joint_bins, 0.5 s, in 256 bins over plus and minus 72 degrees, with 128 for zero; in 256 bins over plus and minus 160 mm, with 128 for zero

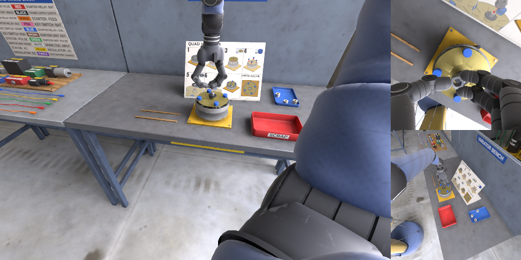R joints -10 135 0 111 -59 35 -120, 602 -598 146, 1 0 -100, -42 -91 -1, 10, tips 0 -18 158, 15 17 160, -15 12 161. Torso joints 537. Base. Head -43 39. Camera 115 -66 484, 57 -53 -63, -68 -73 0

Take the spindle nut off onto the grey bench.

109 128 146 117 122 129 200 0 128 130 126 128 126 127 128 126 127 127 128 128 128 128 128
